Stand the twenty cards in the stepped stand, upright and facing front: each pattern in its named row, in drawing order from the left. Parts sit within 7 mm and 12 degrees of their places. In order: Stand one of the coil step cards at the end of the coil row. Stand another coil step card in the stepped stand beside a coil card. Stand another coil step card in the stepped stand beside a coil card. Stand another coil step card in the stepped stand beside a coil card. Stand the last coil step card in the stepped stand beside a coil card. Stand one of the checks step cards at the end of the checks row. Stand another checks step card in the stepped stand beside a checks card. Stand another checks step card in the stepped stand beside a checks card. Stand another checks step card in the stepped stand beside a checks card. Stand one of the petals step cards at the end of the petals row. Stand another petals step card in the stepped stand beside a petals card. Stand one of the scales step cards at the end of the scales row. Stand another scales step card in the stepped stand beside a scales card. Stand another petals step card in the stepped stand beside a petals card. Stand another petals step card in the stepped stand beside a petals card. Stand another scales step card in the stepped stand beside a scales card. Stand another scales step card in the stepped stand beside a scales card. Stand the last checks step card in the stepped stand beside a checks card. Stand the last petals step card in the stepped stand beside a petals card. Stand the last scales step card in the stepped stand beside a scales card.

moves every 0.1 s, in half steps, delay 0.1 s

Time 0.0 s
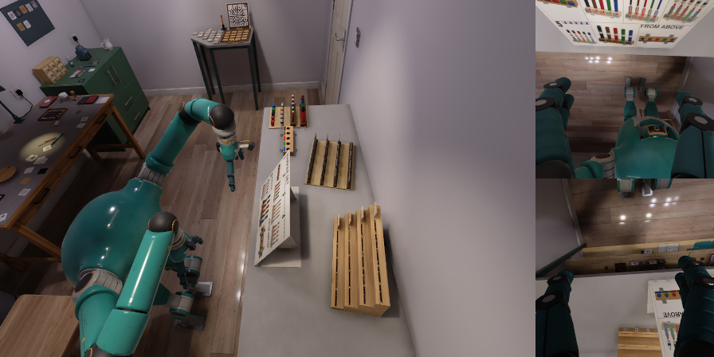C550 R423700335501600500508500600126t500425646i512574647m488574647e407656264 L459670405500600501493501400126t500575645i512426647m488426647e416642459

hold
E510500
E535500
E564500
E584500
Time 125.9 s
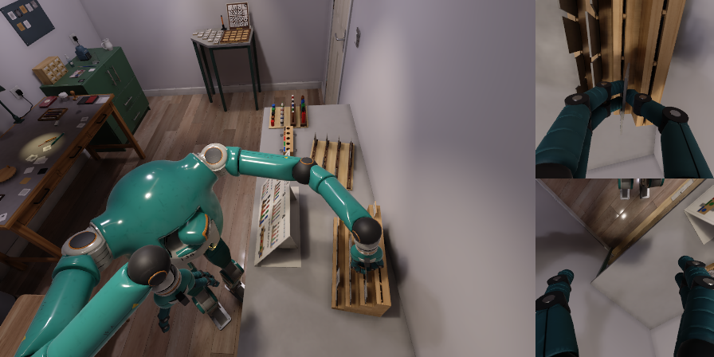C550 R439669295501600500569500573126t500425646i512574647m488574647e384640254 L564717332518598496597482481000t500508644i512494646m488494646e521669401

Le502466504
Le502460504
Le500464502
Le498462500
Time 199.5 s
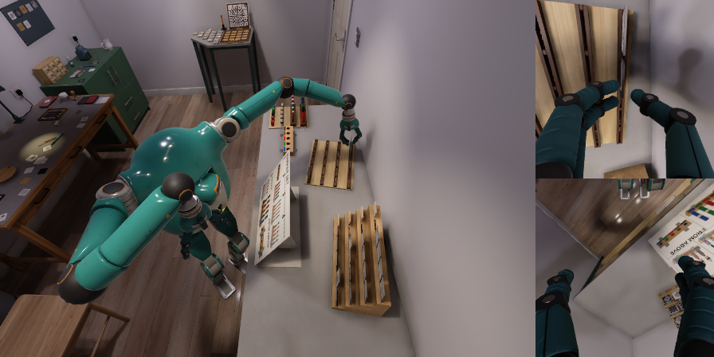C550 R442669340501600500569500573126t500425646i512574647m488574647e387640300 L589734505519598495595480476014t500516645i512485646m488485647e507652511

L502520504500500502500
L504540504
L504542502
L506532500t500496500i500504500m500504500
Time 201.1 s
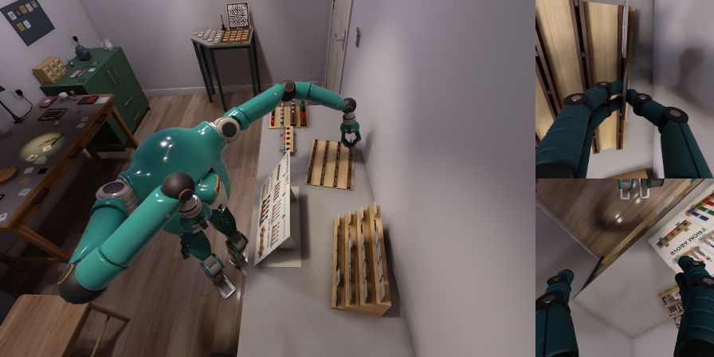C550 R442669340501600500569500573126t500425646i512574647m488574647e387640300 L590737505518598495595481476000t500507644i512494646m488494646e508656510

L484460417500498504500
L481470403
L482474397502500504500
L480480395
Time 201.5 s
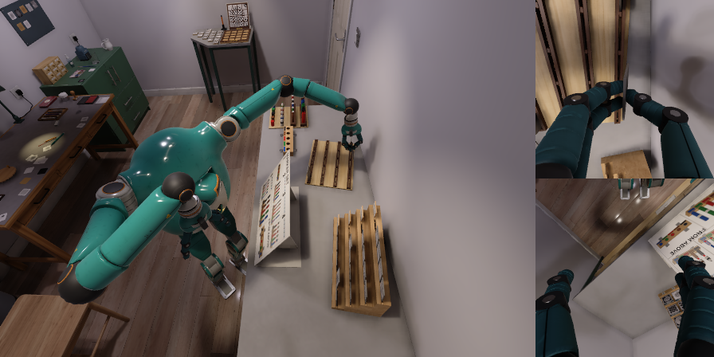C550 R442669340501600500569500573126t500425646i512574647m488574647e387640300 L586728486517598496596483477000t500507644i512494646m488494646e507650510

L480482393500498504500
L480484395500498504500
L480482395500498504500
L480482395500498506500
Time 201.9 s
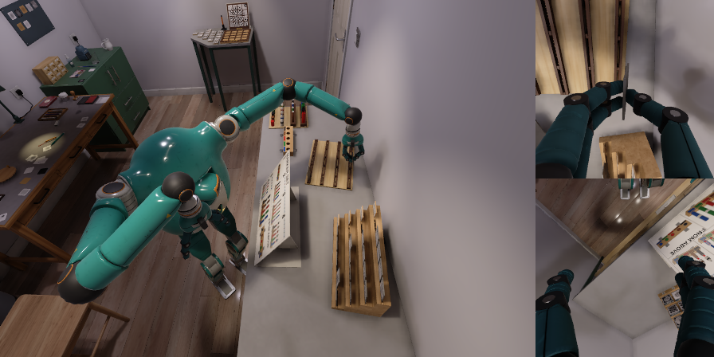C550 R442669340501600500569500573126t500425646i512574647m488574647e387640300 L582724463514599497596485478000t500507644i512494646m488494646e510652506

L480482395
L480482395502498504500e531512446
L480480395502498504500e531508438
L480478395500498504500
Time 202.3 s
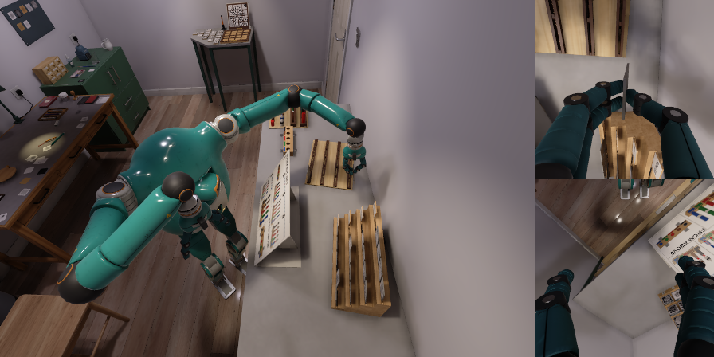C550 R442669340501600500569500573126t500425646i512574647m488574647e387640300 L577720440511599498597489479000t500507644i512494646m488494646e517655496

L480478397500498504500
L480476397502500506500
L482476397502500504500
L482480395500498504500
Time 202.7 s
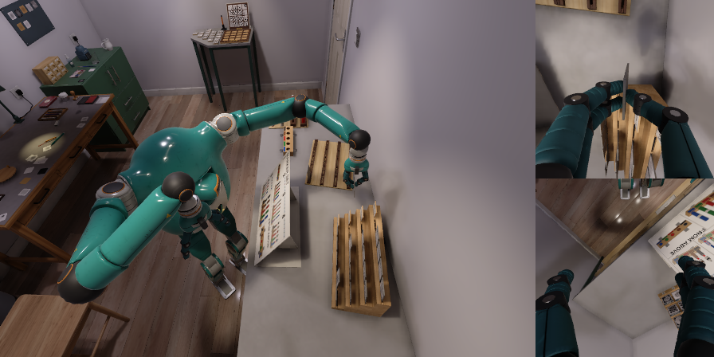C550 R442669340501600500569500573126t500425646i512574647m488574647e387640300 L573714417508600499598492480000t500507644i512494646m488494646e522658480

L480484395
L480490393500498502500
L480496395502498502500
L481508407
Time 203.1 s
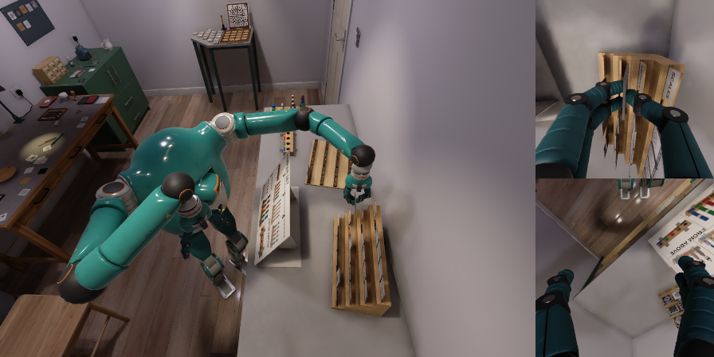C550 R442669340501600500569500573126t500425646i512574647m488574647e387640300 L568711394506600499598494481000t500507644i512494646m488494646e525659461

L486522425500500502500
L492546454
L497566478
L500564494
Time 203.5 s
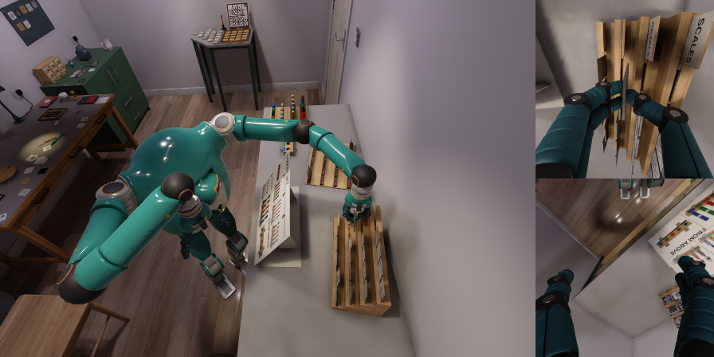C550 R442669340501600500569500573126t500425646i512574647m488574647e387640300 L565719380504600500598496481000t500507644i512494646m488494646e524662445

L500544498
L500522500
hold
hold
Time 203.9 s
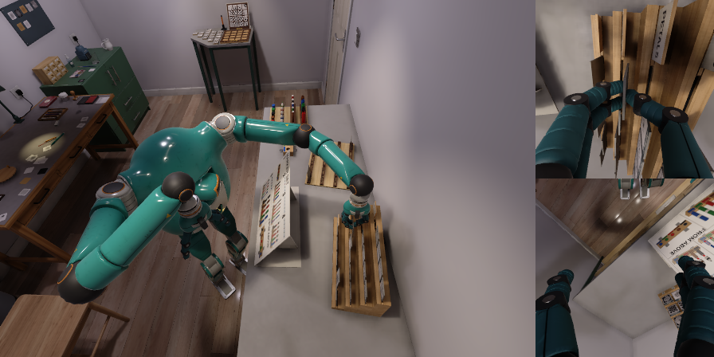C550 R442669340501600500569500573126t500425646i512574647m488574647e387640300 L565727379504600499598495481000t500507644i512494646m488494646e524667444

hold
L494506502502500502500
L488512503502502504500
L488514501
L494514500
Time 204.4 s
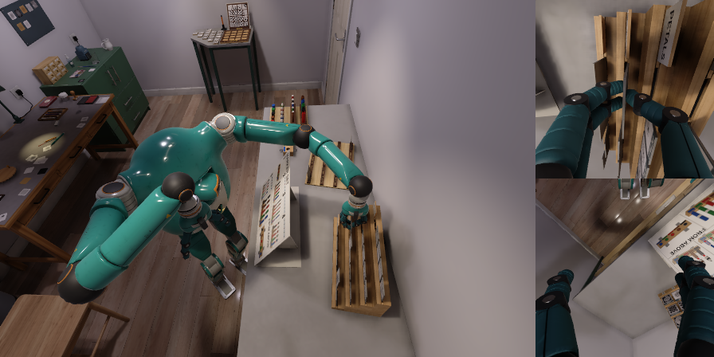C550 R442669340501600500569500573126t500425646i512574647m488574647e387640300 L564729380503600500598497481000t500507644i512494646m488494646e524668444

L498516500
L500518500t500474484i500522488
L502518500
L502518500
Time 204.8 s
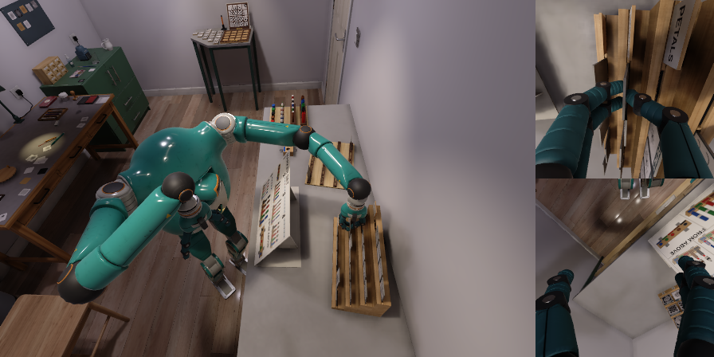C550 R442669340501600500569500573126t500425646i512574647m488574647e387640300 L563732380503600500598497481000t500507644i512494646m488494646e524669445

L502512500
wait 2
L500502500t500480489i500517491m500518491
Lt500493497i500506498m500506498
L500504500t500501500i500499500m500499500
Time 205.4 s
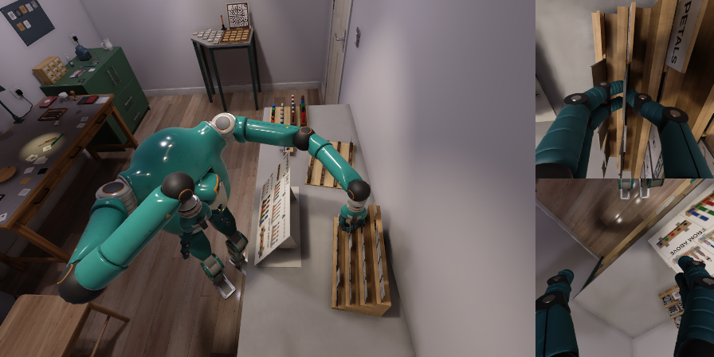C550 R442669340501600500569500573126t500425646i512574647m488574647e387640300 L563734380503600500598497481000t500508644i512493646m488494646e523670444

Lt500502500i500498500m500498500
L500500500t500503500i500497500m500497500
L502492500t500504500i500496500m500496500
L502476500t500506500i500494500m500493500
L500462504t500504500
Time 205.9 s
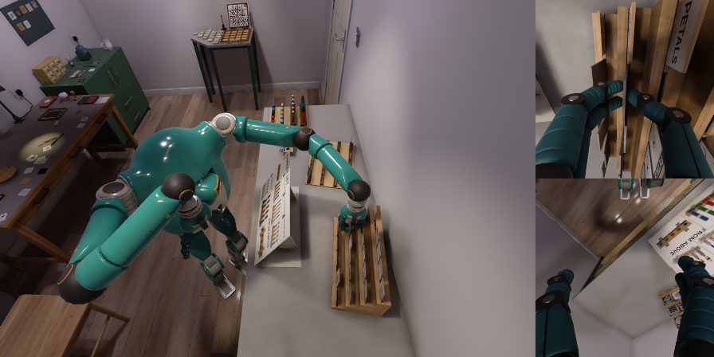C550 R442669340501600500569500573126t500425646i512574647m488574647e387640300 L563734380503600500598497480004t500511645i512490646m488491647e523670444

L499450516t500502501m500496500
L498448534t500501501
L499462564
L495480590500502498500
